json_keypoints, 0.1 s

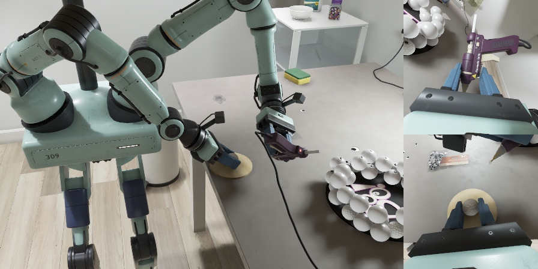R 157 366 26, -6 76 -65, 100 8 0, 35. L 245 465 93, 93 -23 -29, -6 -86 50, 43. Camera 953 92 635, -82 20 -53, 23 97 0
{"right": {"points": [163.7, 275.6, 104.2, 129.2, 364.2, 26.1, 184.0, 368.4, 25.9]}, "left": {"points": [133.3, 492.1, 127.4, 243.2, 437.6, 108.8, 246.8, 492.0, 77.2]}}

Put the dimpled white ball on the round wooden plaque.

{"right": {"points": [163.5, 274.6, 103.2, 114.5, 362.2, 25.1, 198.3, 368.5, 24.9]}, "left": {"points": [133.3, 492.2, 127.3, 243.5, 441.9, 106.7, 246.6, 487.8, 79.9]}}
